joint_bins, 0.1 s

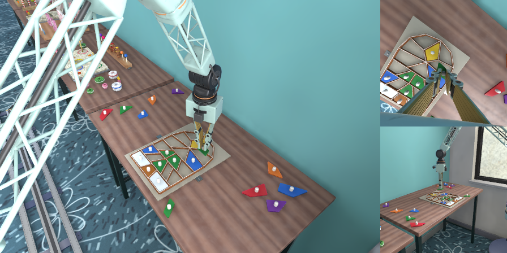R joints -16 45 104 -1 30 -10, 779 211 95, 2 0 -100, 45 -89 1, 13. Torso joints 154. Base. Camera 277 -363 863, 45 60 -66, 80 -60 0

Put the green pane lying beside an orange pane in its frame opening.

123 126 134 128 125 108 16 128 128 128 128
